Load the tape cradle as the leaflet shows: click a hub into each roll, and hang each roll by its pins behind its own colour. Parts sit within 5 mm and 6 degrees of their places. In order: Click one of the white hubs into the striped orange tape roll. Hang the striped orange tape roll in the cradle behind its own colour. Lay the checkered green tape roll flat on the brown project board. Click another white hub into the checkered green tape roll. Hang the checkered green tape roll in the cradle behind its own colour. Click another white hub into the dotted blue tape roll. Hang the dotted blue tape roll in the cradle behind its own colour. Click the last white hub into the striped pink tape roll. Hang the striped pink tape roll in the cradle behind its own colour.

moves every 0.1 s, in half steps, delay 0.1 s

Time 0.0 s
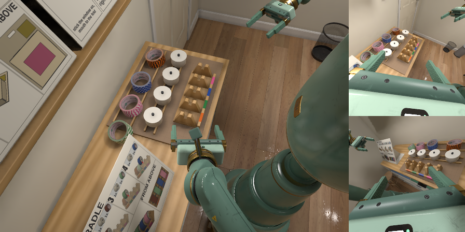C560 R571662441424540448457529586110e660594439 L509656331494548588600504504110e555624225

hold
R490502503502500499500 L504500495
R476508506504502498500 L510500490
R453520514509504495500 L522502481
R426530523515504494500 L533502473
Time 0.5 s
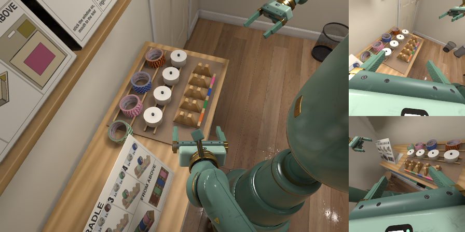C560 R568664442424542450458528586110e659595439 L511657329494548588600504504110e556624223

R405536527517506493500 L543504462
R400538530518506492500 L551504456
R398540531520506491500 L557504450
R398540534520508491500 L561504448
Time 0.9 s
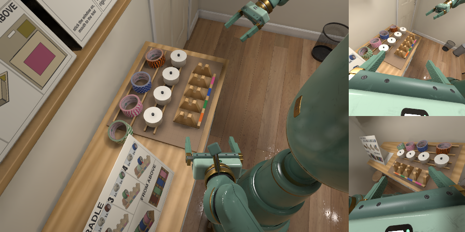C560 R548671448425551458462519591110e645603441 L520657321494548588600504505110e563619215

R397542532520508491500 L561506448e547460453
R397542532520508491500 L560506451
R398538531520508491500 L553506455
R405538530518508490500 L545504462
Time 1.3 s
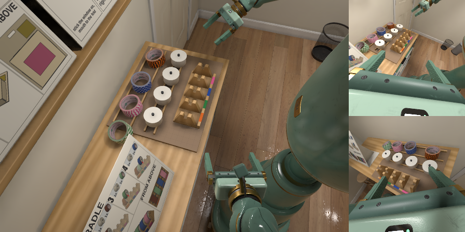C560 R526680456426561469468508594110e624611440 L533659310494548588600504504110e572610205

R420532526516506491500 L535502469
R445522517512504493500 L525502479
R471512509507504496500 L515502490
hold
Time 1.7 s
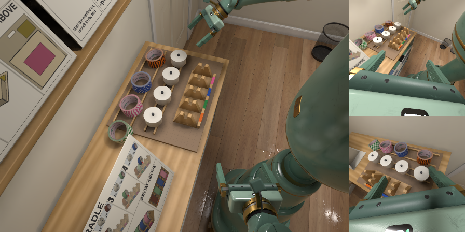C560 R511685460429567478471501596110e603613436 L539659304494548588600504504110e577604199

hold
hold
R500500500
hold
L502502499
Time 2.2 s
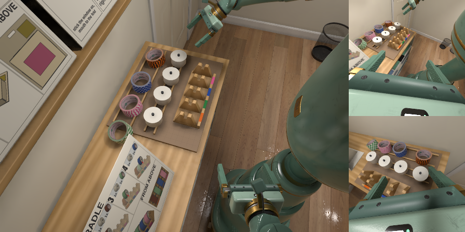C560 R511686461429567479472500596110e601613435 L540659304494548588600504504110e578603199

R500500500e505506502 L502504499e496502497
Re509508504 L502506499e492504498
L500508500e491506496
L500512500e492508498
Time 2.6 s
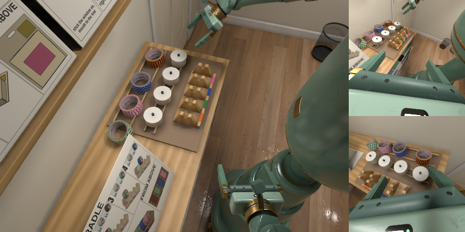C560 R511686461429567479472500596110e602614436 L540660303494548588600504504110e577604199

R500498500e512508509 L500514500e492510498
Re513508511 L500516500e492512498
Re513510511 L500518500e493516499
Re516512512 L500522500e495518498
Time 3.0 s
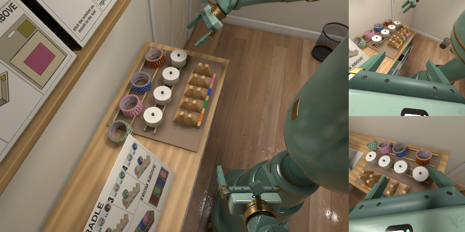C560 R511686461429567479472500596110e604616438 L540664304494548588600504504110e575606198

Re516514512 L500524500e492520498
Re515514515 L500526500e492520498
R500498500e515514515 L502526499e494522497
Re516514516 L502528499e495526498
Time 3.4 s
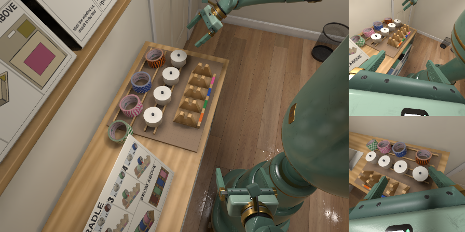C560 R511686461429567479472500596110e608619440 L540669304494548588600504504110e574610198

R500498500e516516516 L500532500e495528498
Re515516515 L500534500e493530499
Re515518515 L500536500e495532498
Re513518516 L500536500e495534498
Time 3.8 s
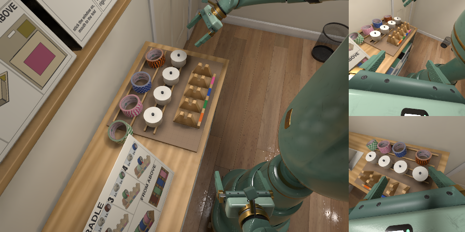C560 R511686461429567479472500596110e611622444 L540676304494548588600504504110e572617198

Re514518517 L499538498e492534498
Re513518516 L502538499e492534498
Re510518515 L502540499e495538498
R500498500e510518515 L500542500e496540500
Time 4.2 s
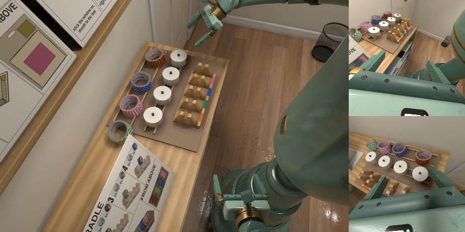C560 R511686461429567479472500596110e614626447 L540684303494548588600504504110e571624197

R500498500e509520513 L500544500e496540500
Re509520513 L500544500e496540502
Re509518511 L500546500e498542501
Re507520512 L500546500e498542501
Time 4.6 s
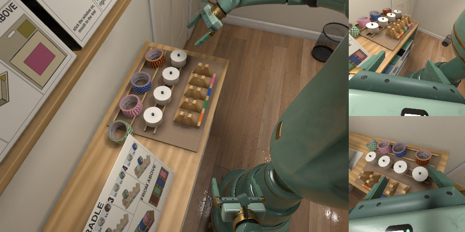C560 R511685461429567479472500596110e616630450 L540693304494548588600504504110e570633198

Re507520512 L500544500e497540499
Re506520511 L502544499e496540500
R497498499e506520511 L502540499e496538500
Re506522511 L499540498e495538498
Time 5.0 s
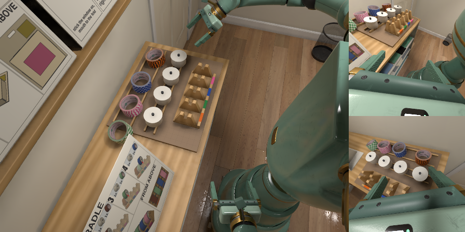C560 R511686461429567479472500596110e618634452 L540703304494548588600504504110e570642198

R500500500e506524511 L500544500e493542499
Re506524511 L500546500e493542499
Re505524509 L500546500e496542500
Re505522509 L500542500e496538500
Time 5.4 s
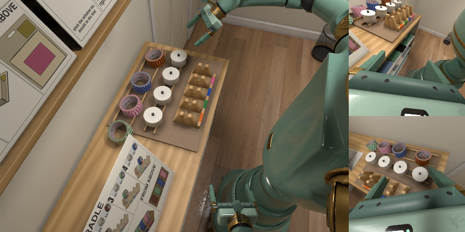C560 R511686461429567479472500596110e619639455 L540713304494548588600504504110e568650198

Re504522507 L502538499e496536500
Re502522508 L502540499e496536500
Re501522506 L500542500e496538500
Re501522506 L500540500e496538500
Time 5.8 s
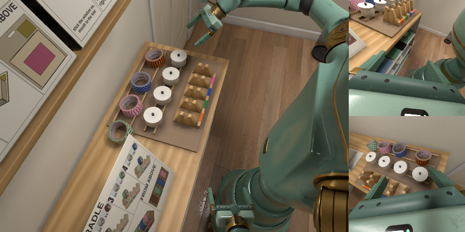C560 R511685461429567479473500596110e620643456 L540722303494548588600504504110e568658198

R499500498500498500500e501524506 L500538500e495536498
Re501526506 L500542500e496538500
Re501524506 L500542500e496538500
Re501524506 L500540500e496538500
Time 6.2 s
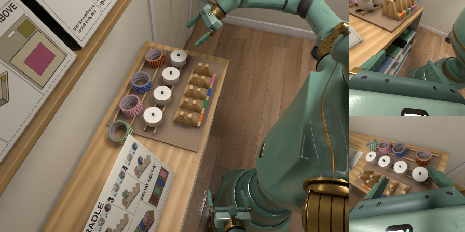C560 R511686461429567479472500596110e621648458 L540730304494548588600504504110e566667198

Re501526506 L502540499e495536498
Re498528505 L502540499e493536499
Re498528505 L500538500e493534499
Re498528505 L498536501e493534499
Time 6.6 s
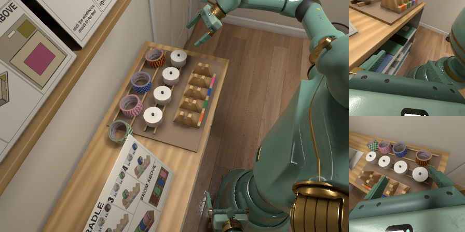C560 R511685461429567479472500596110e621654459 L540739303494548588600504504110e565675198

Re497528504 L500534500e493532499
R498500501e496526505 L499534498e493530499
Re496524505 L500532500e493530499
R500500500e497524504 L502530499e496528500
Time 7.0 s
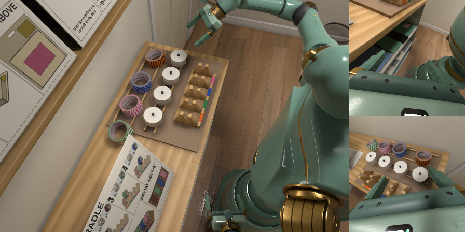C560 R511686461429567479472500596110e620659460 L540747303494548588600504504110e564681198

Re497522504 L500526500e498526501
Re497518504 L500524500e498524501
Re496518502 L500524500e498522501
Re496516502 L500522500e498520501
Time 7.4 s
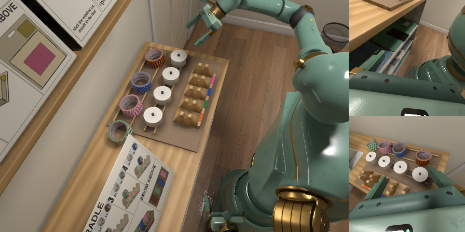C560 R511686461429567479472500596110e620664461 L540753303494548588600504504110e563687198

Re496514502 L500520500e501518502
Re496514502 L502518499e500516500
R500502500 L502514499e503514501
L500512500e498512501
